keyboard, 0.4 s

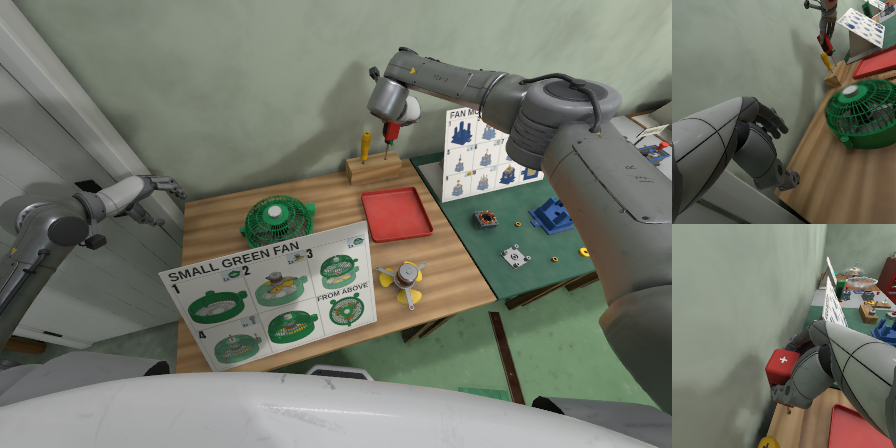R 179 492 737, -18 79 59, 95 0 30, 36, tips 14 24 134, 25 76 135, 6 76 135, -11 75 131. L -419 529 407, 17 94 30, -46 35 -82, 64, tips 12 -11 134, 25 -91 135, 6 -91 135, -11 -91 131. Base. Head 5 56. Camera 731, 0 83 56, 100 0 0

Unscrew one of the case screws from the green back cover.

R> a28 r57 s42 q7 x15
